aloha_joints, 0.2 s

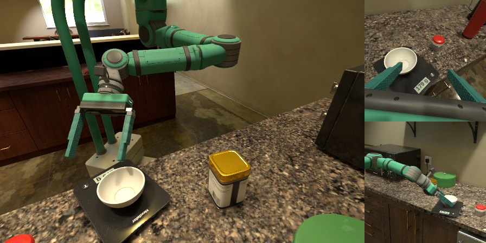R joints 24 85 94 122 144 72 -74, 174 -664 104, 12 -75 -65, -99 -16 0, 128. Camera 500 -946 408, -26 82 -50, 96 29 -3
[0.415, 1.476, 1.633, 2.137, 2.505, 1.251, -1.290, 1.00]

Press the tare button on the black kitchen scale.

[0.448, 1.462, 1.647, 2.152, 2.528, 1.260, -1.302, 1.00]
